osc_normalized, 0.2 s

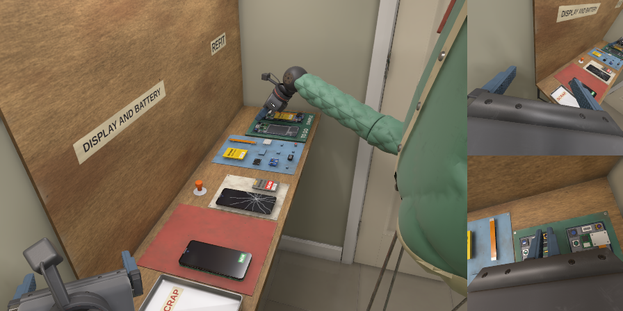R 648 -707 35, 64 5 -77, 8 -100 0, 9. L 534 234 283, 71 -59 -38, -67 -73 -13, 110. Base. Camera 192 428 665, 38 -75 -55, -91 -42 -6

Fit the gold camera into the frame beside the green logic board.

[0.001, 0.000, -0.032, 0.000, 0.000, 0.000, 0.85, 0.000, 0.000, 0.000, 0.000, 0.000, 0.000, -1.00, 0.000, 0.000, 0.000]
